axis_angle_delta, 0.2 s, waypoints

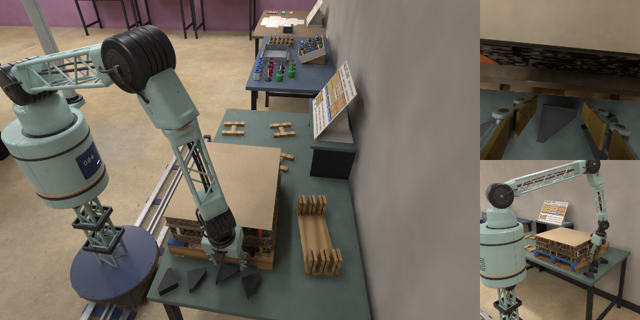R 770 -230 62, 1 21 -98, 100 -5 0, 89. Base. Camera 939 -824 1055, -15 76 -63, 99 17 -3

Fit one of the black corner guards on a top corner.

position: 0.0 -0.1 -2.0; rotation: -0.46 -0.86 -0.21 0.4
base: 0.0 0.0 0.0
